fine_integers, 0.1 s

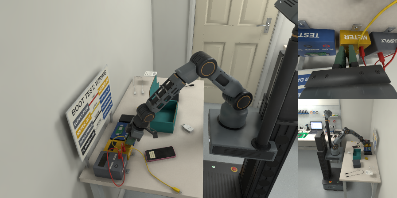R 585 263 886, 46 16 -87, -31 95 0, 11. Base. Camera 306 1020 1682, 18 -81 -56, -98 -19 -4
58490,26290,88626,-4182,26033,1155,1139,0,0,0

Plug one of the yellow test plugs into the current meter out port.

58448,26295,88770,-4180,26007,1175,2383,2,0,-1
